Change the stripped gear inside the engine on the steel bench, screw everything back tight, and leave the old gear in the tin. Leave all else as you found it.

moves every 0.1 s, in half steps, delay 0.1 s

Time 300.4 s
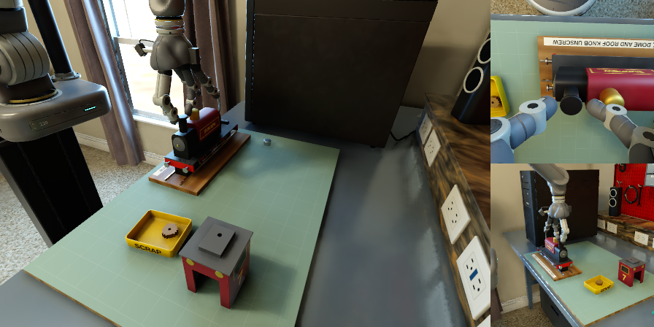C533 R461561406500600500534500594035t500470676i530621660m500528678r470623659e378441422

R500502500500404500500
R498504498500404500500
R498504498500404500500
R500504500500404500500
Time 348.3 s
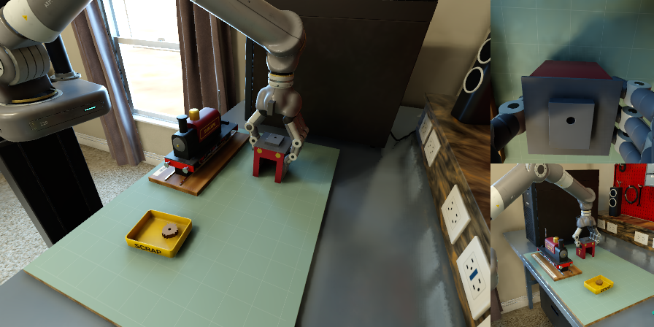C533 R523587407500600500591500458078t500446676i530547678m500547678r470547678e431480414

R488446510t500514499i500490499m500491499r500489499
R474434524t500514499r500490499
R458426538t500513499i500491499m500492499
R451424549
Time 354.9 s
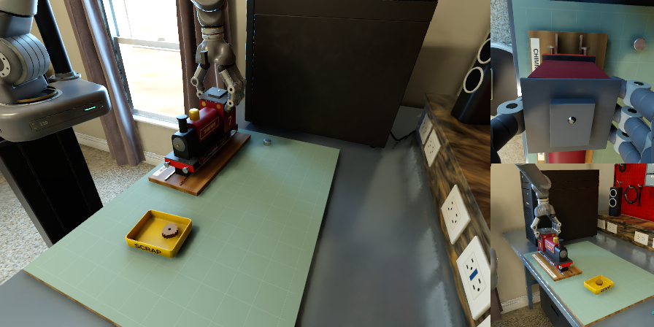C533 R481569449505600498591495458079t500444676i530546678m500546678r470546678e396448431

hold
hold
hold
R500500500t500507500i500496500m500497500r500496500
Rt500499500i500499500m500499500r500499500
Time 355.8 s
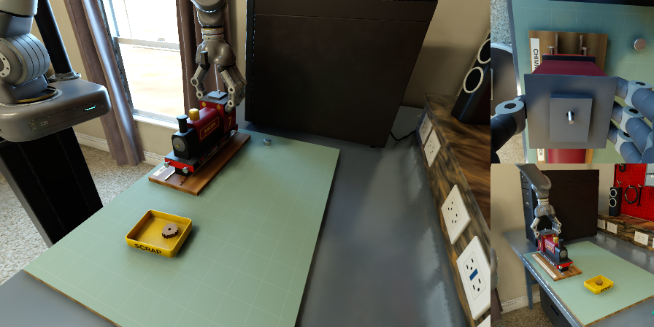C533 R481569449505600499591495458084t500441676i530549678m500549678r470549678e396448431

Rt500491500i500514500m500514500r500514500
Rt500495500
hold
hold
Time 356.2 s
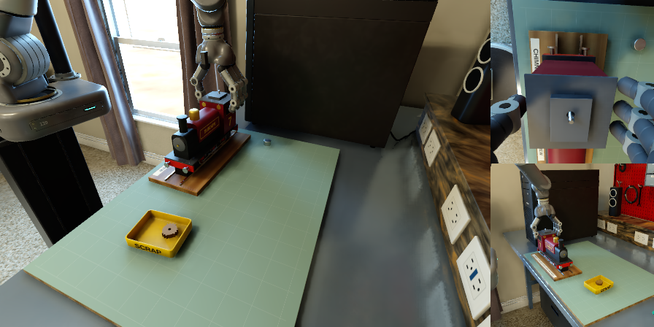C533 R481569449505600499591495458105t500435676i530563678m500563678r470563678e396448431

hold
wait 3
R498488498
R498468498
R500452500
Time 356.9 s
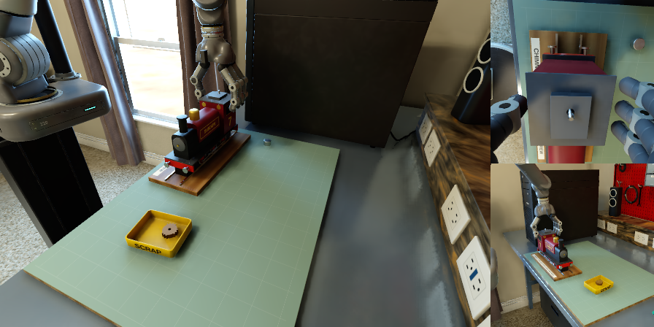C533 R481567449505600499591495458105t500435676i530563678m500563678r470563678e395448431

R500444500
R500456500
R500480500
hold
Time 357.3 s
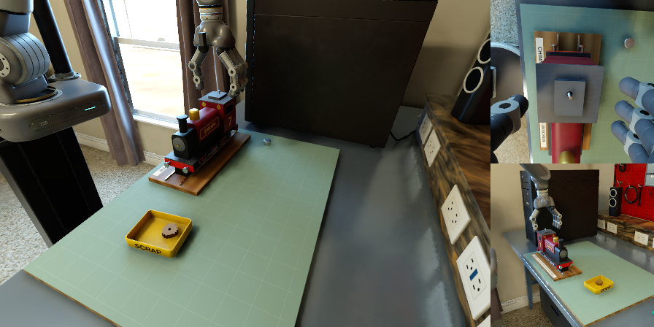C533 R481557449505600499591495458105t500435676i530563678m500563678r470563678e390446431

hold
R500500500
Ri500501500r500501500
Rt500495501i500510500m500504501r500510500
Rt500488503i500525497m500513502r500525497
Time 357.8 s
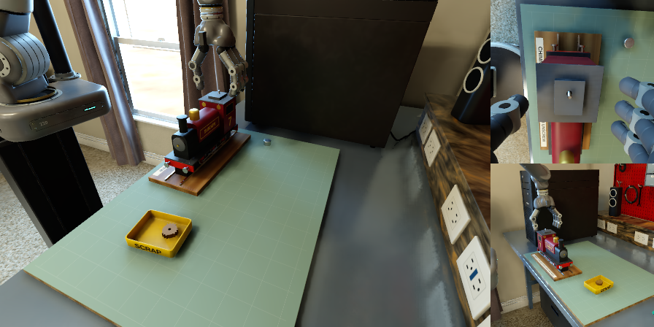C533 R481557449505600499591495458105t500435676i530563678m500563678r470563678e391446431

Rt500479502i500546489m500520501r500545489
Rt500480500i500546484m500521499r500546484
Rt500482497i500532485m500515498r500533485
Ri500515489r500515490
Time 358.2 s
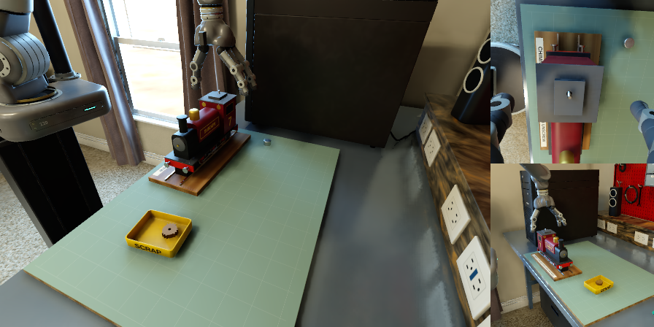C533 R481557449505600499591495458148t500414678i530613667m500586679r470612667e391446431

Rt500495499i500508493r500508493
Ri500505496
R500498500t500505500i500507494m500495500
R500488500t500513500m500487500
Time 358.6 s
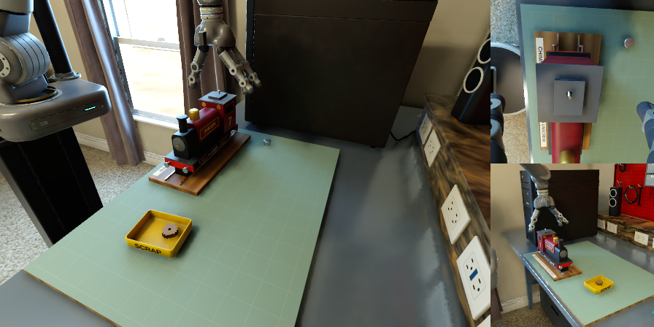C533 R481557449505600499591495458152t500407676i530621660m500590678r470620661e391446431

R502476500500502502500i500502498m500488500
R516470500500518502500t500510499m500489500
R538474502500540502500t500508499m500488500
R564498503502568502500t500507500m500488500
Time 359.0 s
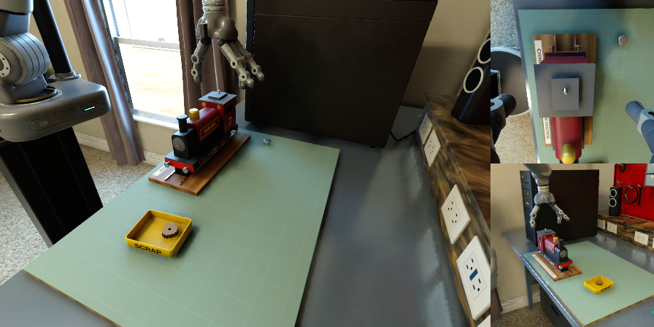C533 R484552449504600498586496449131t500421676i530624657m500575678r470621660e391446431

R584526505502590502500t500507500m500488500
R590548505502596502500t500507500m500488500
R584560505502590500500t500507500m500488500
R574568503502582500500t500508500m500488500
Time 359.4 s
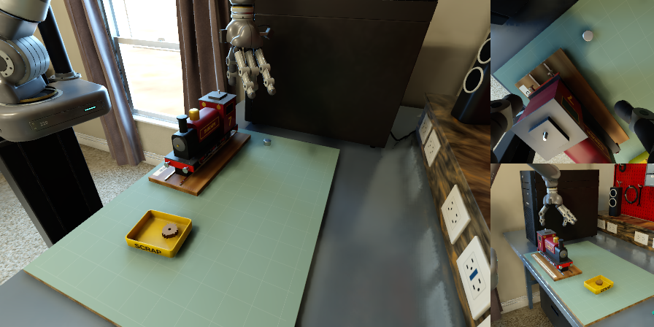C533 R504560450500600498528498404105t500430676i530624657m500558678r470621660e412458436

R568576501502574498500t500509500m500488500
R564582501502568498500t500509500m500488500
R556584503502562498500t500509500m500488500
R544584502500550498500t500510500m500488500
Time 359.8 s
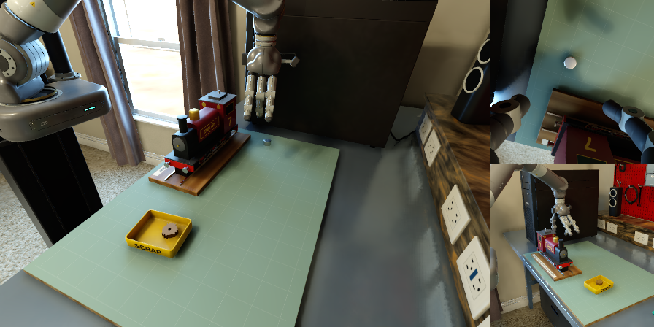C533 R517576450498600500480499402085t500438676i530624657m500546678r470621660e424470440

R530582502500532496500t500510500m500488500
R514562502502516496500t500510500m500488500
R504540498t500511500m500495500
R500518496500500498500t500511500m500495500
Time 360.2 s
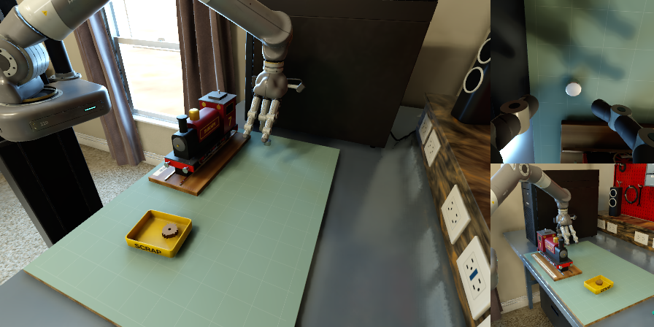C533 R522592450499600500459500409058t500450676i530624657m500531678r470621660e433482442

R498506500t500512500m500497500
Rt500512500
Rt500513499
Rt500504499i500499501m500494499
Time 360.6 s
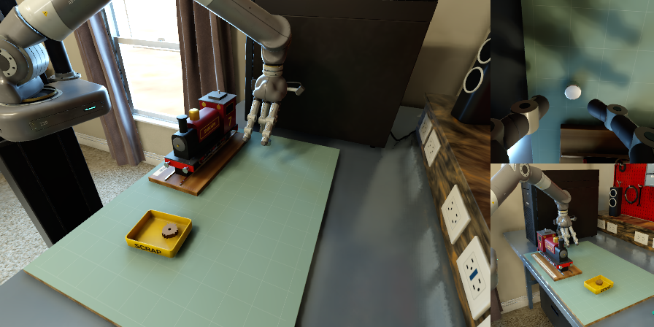C533 R522593450500600500459500409044t500461677i530624657m500529678r470621660e433482443

Rt500511497i500495504m500482494r500499500
R500502500t500503499i500500499m500497499r500503497
R500518498t500511498i500496503m500490497r500501499
R500534498t500500501i500503497m500511503r500505496
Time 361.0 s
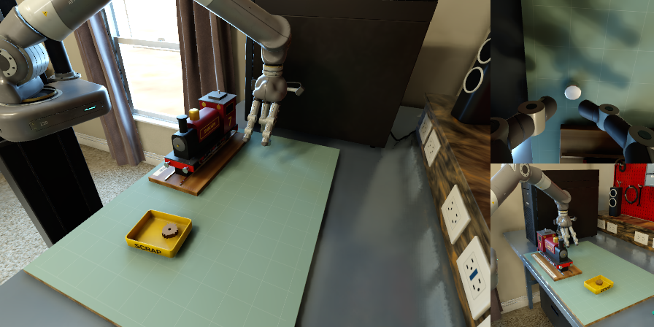C533 R522593450500600500459500409026t500470675i530622659m500519675r470619662e433482443

R500538498i500503498r500505496
R500532500
R498526500m500504501r500504497
R500520500
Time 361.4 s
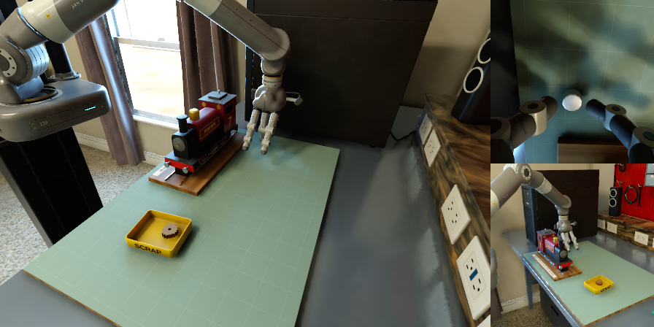C533 R522602450499600500460500409034t500470675i530625657m500528678r470624658e435486443

R500510500
hold
hold
R500500500t500503500m500496500
Rt500504500m500495500
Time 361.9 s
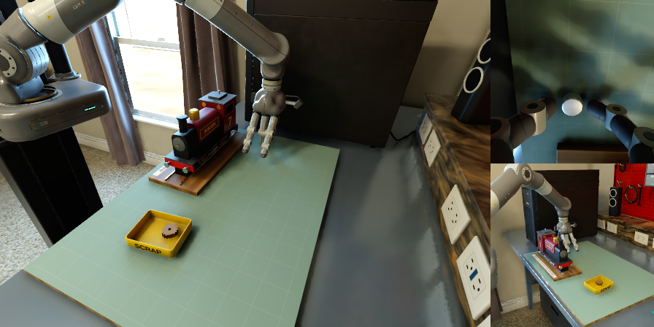C533 R522603450500600500459500409035t500470676i530625657m500528678r470624658e436487443

hold
Rt500504500m500496500
Rt500501500m500499500
Rt500505499i500497502m500490497r500499500
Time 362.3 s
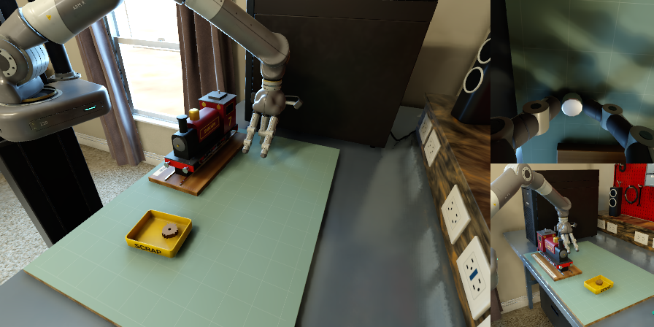C533 R522603450500600500459500409025t500474675i530625657m500523678r470624658e436487443

Rt500513496i500494505m500479492r500496503
Rt500519493i500493506m500471487r500493506
R500498500i500492506m500475489r500493505
R500488500t500516494i500492506m500477491r500494504
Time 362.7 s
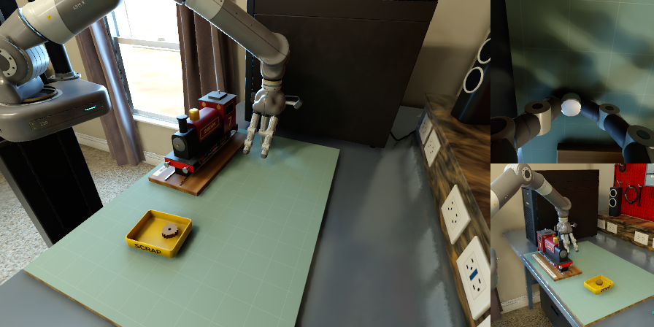C533 R522603450500600500459500409020t500476675i530619662m500519677r470616665e436487443

R498474500500498500500t500514495i500492506m500480492r500495504
R496456500500488500500t500513496i500492505m500481493r500492505
R492440498500474500500t500512496i500492505m500482493r500492505
R482424498500444500500t500511496i500492505m500483494r500495503
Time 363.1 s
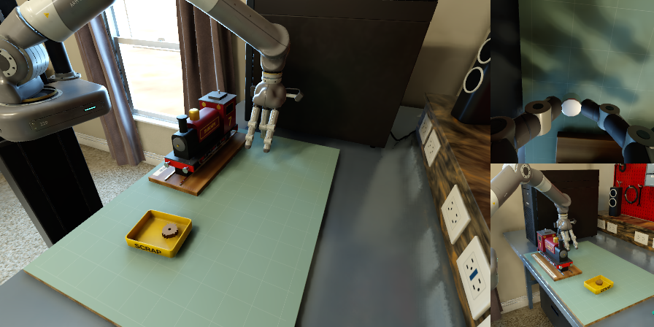C533 R521594450500600500469500405020t500476675i530608669m500519677r470606671e433482442

R474410500500416500500i500492505m500484494r500495502
R470408500500404500500t500510497i500492505m500485495r500496502
R470414500500400502500t500509497i500494503m500486495r500496502
R470420498500402502500r500495502
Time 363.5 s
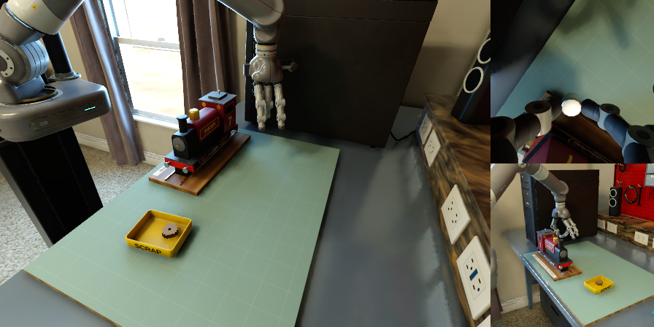C533 R516577450501600500529500404020t500476675i530600674m500520678r470601673e426472438

R470422500500404502500t500508497m500487495e466464466
R470430500500404502500i500498501r500496502e470468470
R472442500500402502500t500508498i500497501m500488496r500497501e472472476
R470454500500400502500
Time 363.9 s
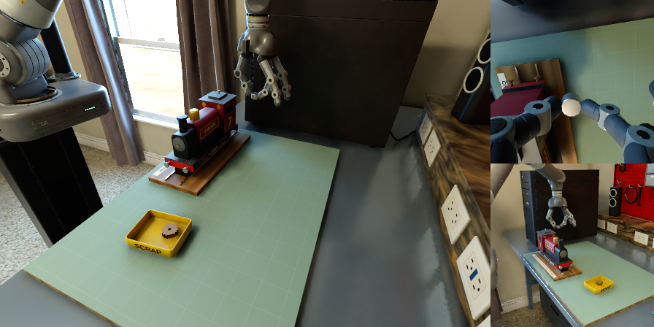C533 R509560450501600500587499450021t500476675i530597676m500520678r470596676e418463431

R470466500500402502500
R470472500500402502500
R470476500500402502500t500507497m500489496
R470474500500400500500t500506498m500490497
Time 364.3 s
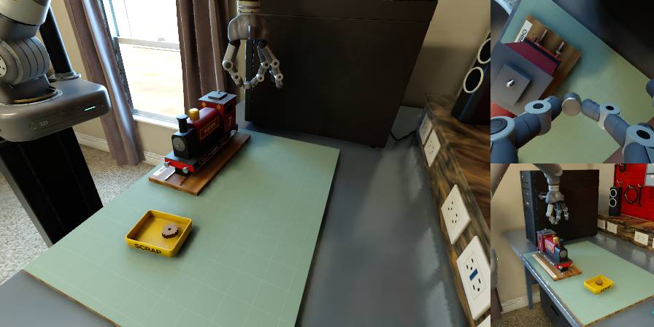C533 R503553451500600500597500525021t500476676i530594676m500520678r470594676e411458426

R470474498500400500500m500491497
R470474500500402502500m500490497
R470476500500400502500
R470476500500400500500
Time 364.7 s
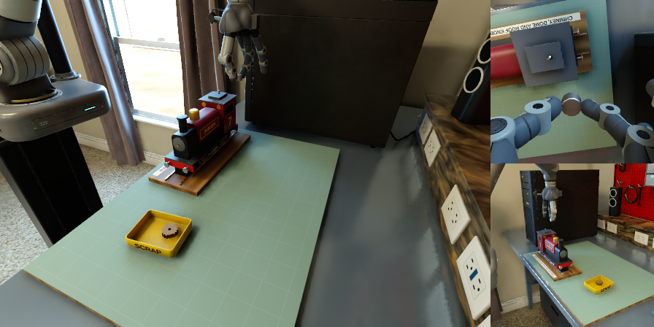C533 R496547451500600500552500585021t500476675i530594676m500520678r470594676e405454422

R470476498500402500500
R470474500500404502500
R472478500498406502500
R472480500500406500500m500491497
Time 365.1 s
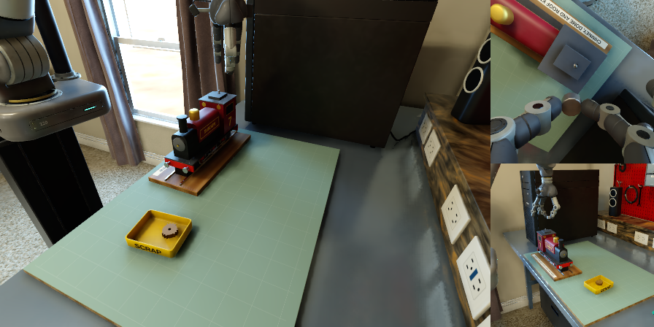C533 R489542451500600500479500598021t500476675i530594676m500520678r470594676e399450419

R470486500500406500500
R472500498500408500500
R474518500500414502500
R484532500500446502500
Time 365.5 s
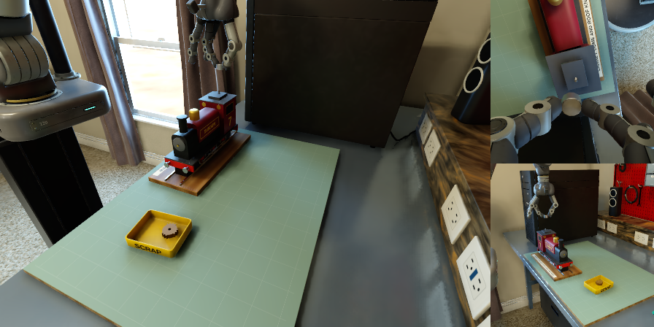C533 R483540451500600500420500560021t500476675i530594676m500520678r470594676e394448417

R496538500500482500500
R500528500
hold
hold
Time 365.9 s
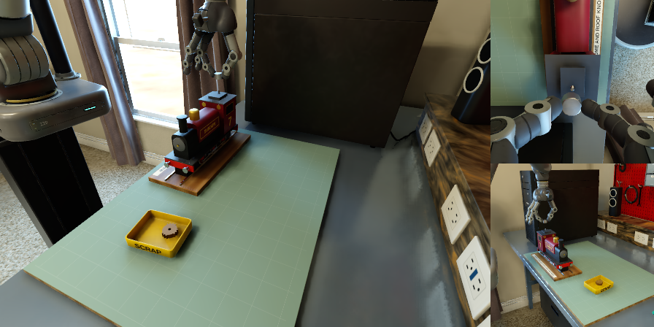C533 R482547451500600500411500546021t500476675i530594676m500520678r470594676e394448415

hold
R500514500
R498530500
R498536500
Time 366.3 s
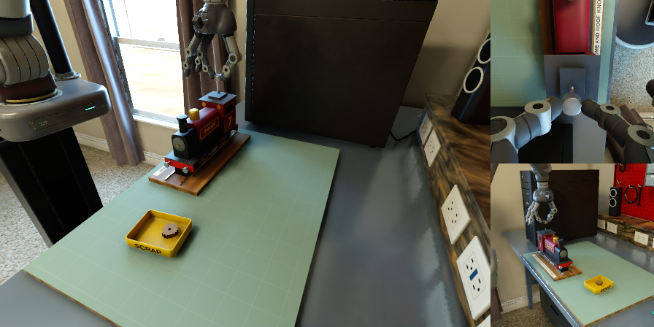C533 R481550451500600500411500546021t500476675i530594676m500520678r470594676e395449415

R500532500
R500524500
R500516500
R500508500
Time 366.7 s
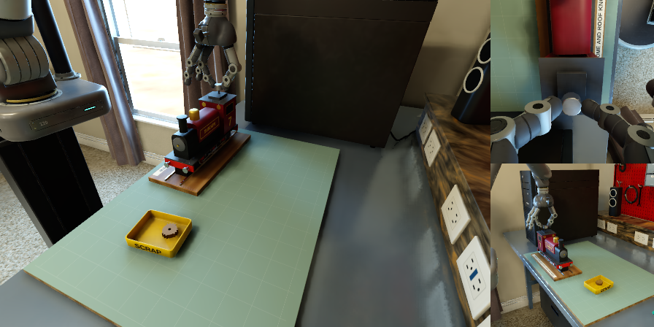C533 R482556451500600500411500547021t500476675i530594676m500520678r470594676e397450414

R500504500
hold
hold
R498500500
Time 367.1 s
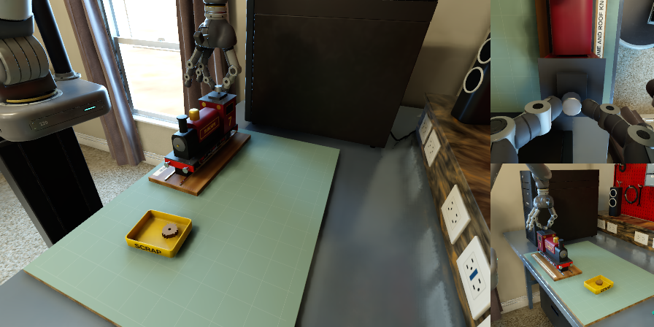C533 R482557451500600500411500546021t500476675i530594676m500520678r470594676e398450414

hold
hold
R500500498
R500502498
R500502500
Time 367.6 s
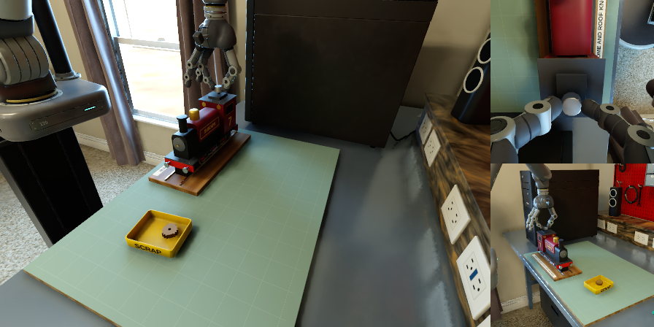C533 R481557451500600500411500546021t500476675i530594676m500520678r470594676e398450414

hold
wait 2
R500502500
R500504500500502500500
R500504500500516500500
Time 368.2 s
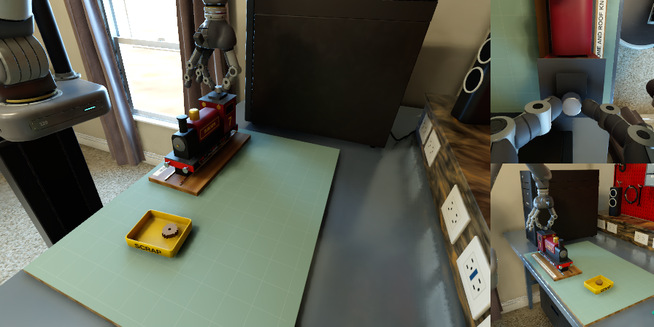C533 R482557451500600500411500546021t500476675i530594676m500520678r470594676e398450414

R500504500500534500500
R500502500500562500500
R500502498500588500500
R500500498500598500500
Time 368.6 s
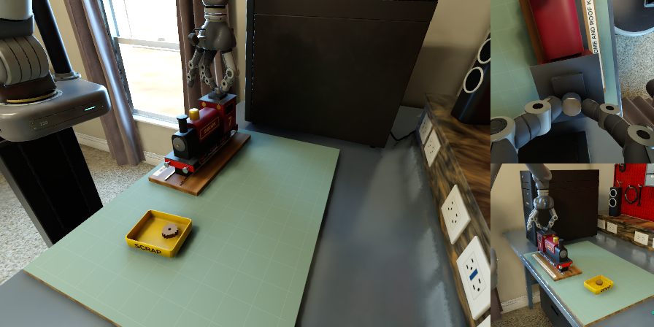C533 R482558451500600500428500569021t500476675i530594676m500520678r470594676e398450415

R500500500500600500500
R500502500500600500500
R500500500498600500500
R498500500498600500500
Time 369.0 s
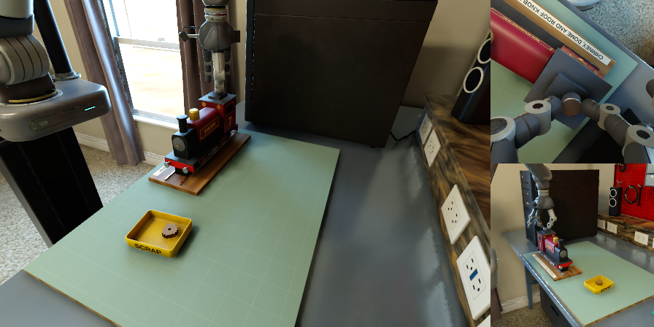C533 R482558451500600500496500600021t500476675i530594676m500520678r470594676e397449420

R498502500500600500500
R500500500500600500500
R500500500500600500500
R498500500500600500500
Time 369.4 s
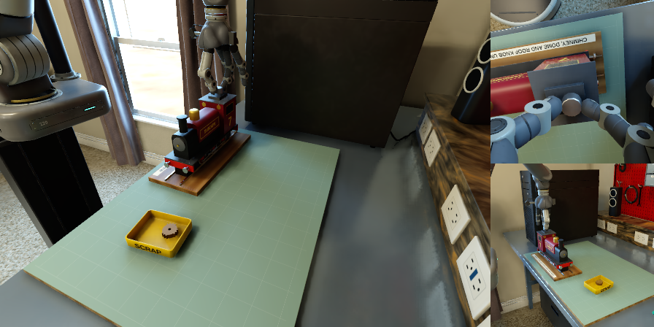C533 R482558451500600500567500574021t500476675i530594676m500520678r470594676e396448424

R498500500500598500500
R498502500500598500500
R500500500500600500500
R500500500500600500500
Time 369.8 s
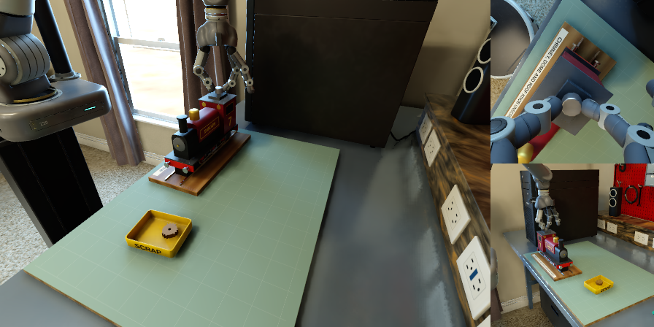C533 R482558451500600500600500506021t500476675i530594676m500520678r470594676e395448427

R498500500500600500500
R498500500500600500500
R500500502500600500500
R500500502500600500500
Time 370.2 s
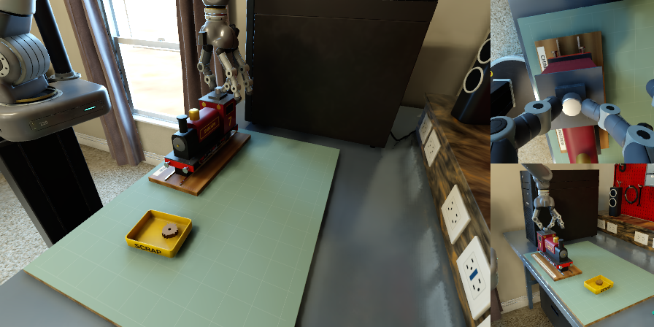C533 R482558451500600500575500434021t500476675i530594676m500520678r470594676e394447430

R500500500500600500500
R500500500498600500500
R500500500498600500500
R500500500500600500500
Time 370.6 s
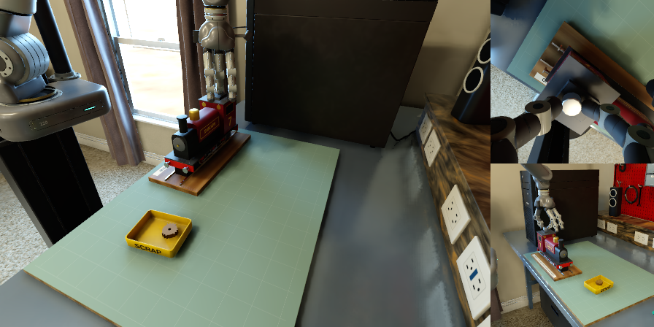C533 R482558451500600500507500400021t500476675i530594676m500520678r470594676e394447434

R500500500500600500500
R500500500500600500500
R500500500500598498500
R500500500500600498500
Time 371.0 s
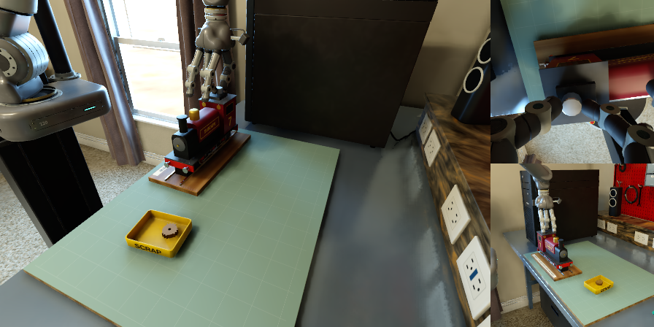C533 R481558451499600500435500424021t500476675i530594676m500520678r470594676e393447437

R500500500500580500500
R500500500500540500500
hold
hold
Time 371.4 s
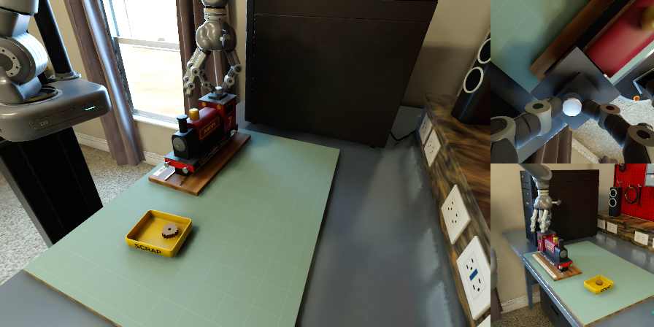C533 R481558451500600500405500470021t500476675i530594676m500520678r470594676e392447439

hold
R500500500500498502500t500503499m500495498
R500500500500492500500t500501500m500499500
R500498500500478500500t500499500m500501500
